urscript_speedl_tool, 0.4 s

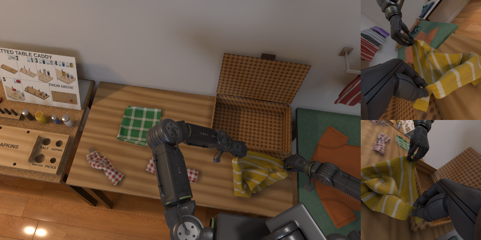R 469 1248 403, -9 99 9, -68 -12 72, 0, tips 13 31 105, 19 42 106, 4 42 106, -11 38 102, -23 39 92. L 268 1267 463, 14 99 8, -98 13 15, 0, tips 11 -31 105, 18 -42 106, 1 -42 106, -11 -38 103, -24 -40 92. Base. Camera 1420, 1 89 45, 100 -1 0

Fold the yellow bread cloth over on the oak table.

speedl(in_tool([-0.010, 0.041, -0.072, -0.24, -0.02, -0.50]), a=5) # right
rq_move(255) # right
set_thumb([0.000, 0.000, 0.000]) # right
set_index([0.000, 0.000, 0.000]) # right
set_middle([0.000, 0.000, 0.000]) # right
set_ring([0.000, 0.000, 0.000]) # right
set_little([0.000, 0.000, 0.000]) # right
speedl(in_tool([-0.009, 0.019, -0.092, 0.20, -0.08, 0.04]), a=5) # left
rq_move(255) # left
set_thumb([0.000, 0.000, 0.000]) # left
set_index([0.000, 0.000, 0.000]) # left
set_middle([0.000, 0.000, 0.000]) # left
set_ring([0.000, 0.000, 0.000]) # left
set_little([0.000, 0.000, 0.000]) # left
set_base([0.000, 0.000, 0.000])
